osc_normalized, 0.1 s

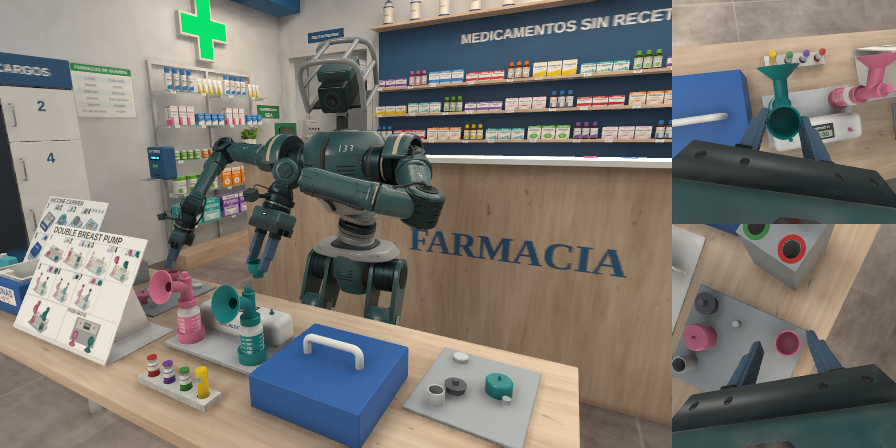R 288 -547 84, 25 -33 -91, -81 -59 -1, 60. L 523 57 239, 41 -15 -90, -34 -94 0, 43. Base. Camera 1165 629 522, -84 -49 -23, -50 87 -2

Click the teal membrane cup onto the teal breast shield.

[0.000, 0.000, 0.000, 0.000, 0.000, 0.000, -0.10, 0.048, -0.016, -0.021, 0.000, 0.000, 0.000, 0.41, 0.000, 0.000, 0.000]
